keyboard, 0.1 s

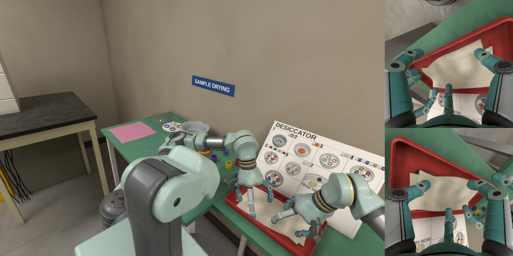R 336 548 435, -27 90 33, -59 -43 68, 80, tips 0 -48 147, 42 24 147, -42 24 147. L 245 552 505, 23 94 -25, -61 34 71, 108, tips 0 62 147, 53 -31 147, -54 -31 147. Base. Camera 616, 1 44 90, 100 -3 0

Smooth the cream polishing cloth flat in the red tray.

R> f4 L> f5
